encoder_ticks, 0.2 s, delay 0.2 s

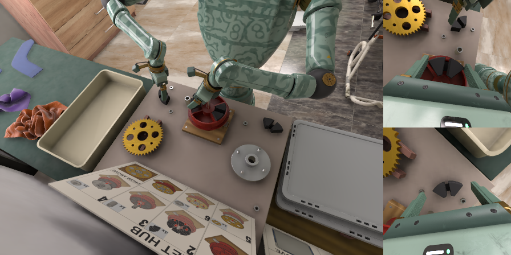R joints 88 56 -105 123 -143 94 82, 397 -256 73, 13 -10 -99, -62 -79 0, 110. L joints 69 22 -71 103 -127 85 -41, 427 -46 150, 0 -54 -84, -100 1 0, 86. Torso joints 384. Base. Camera 842 193 755, -41 -28 -87, -43 90 -9
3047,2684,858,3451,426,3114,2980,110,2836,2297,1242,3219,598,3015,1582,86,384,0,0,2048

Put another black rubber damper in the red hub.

3047,2683,857,3450,426,3114,2980,110,2813,2298,1255,3222,571,3018,1590,77,384,0,0,2048
